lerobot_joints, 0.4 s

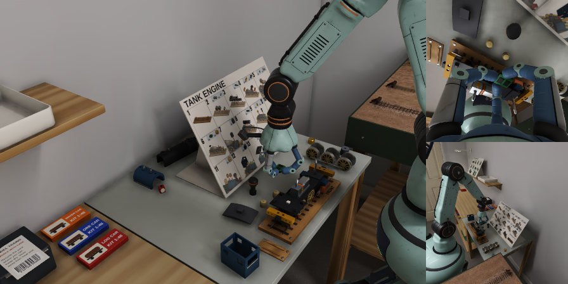R joints 3 7 130 1 34 109, 331 -17 99, -1 0 -100, -38 -92 0, 14, tips 0 -7 131, 17 9 131, -16 9 131. Torso joints 243. Base. Camera 242 880 744, 24 -82 -52, -96 -26 -3
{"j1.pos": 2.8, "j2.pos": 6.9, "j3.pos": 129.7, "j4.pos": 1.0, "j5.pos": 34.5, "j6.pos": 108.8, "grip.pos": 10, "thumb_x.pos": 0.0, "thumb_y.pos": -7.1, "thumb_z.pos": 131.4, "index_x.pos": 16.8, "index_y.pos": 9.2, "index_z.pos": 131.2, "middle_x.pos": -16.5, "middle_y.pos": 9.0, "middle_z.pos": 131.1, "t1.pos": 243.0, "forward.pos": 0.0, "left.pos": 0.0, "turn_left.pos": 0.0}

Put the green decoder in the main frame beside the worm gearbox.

{"j1.pos": -6.9, "j2.pos": 3.1, "j3.pos": 129.3, "j4.pos": -1.6, "j5.pos": 38.2, "j6.pos": 120.3, "grip.pos": 0, "thumb_x.pos": 0.0, "thumb_y.pos": -6.0, "thumb_z.pos": 130.8, "index_x.pos": 10.5, "index_y.pos": 7.3, "index_z.pos": 127.6, "middle_x.pos": -9.5, "middle_y.pos": 7.2, "middle_z.pos": 127.4, "t1.pos": 243.0, "forward.pos": 0.2, "left.pos": 0.0, "turn_left.pos": 0.0}
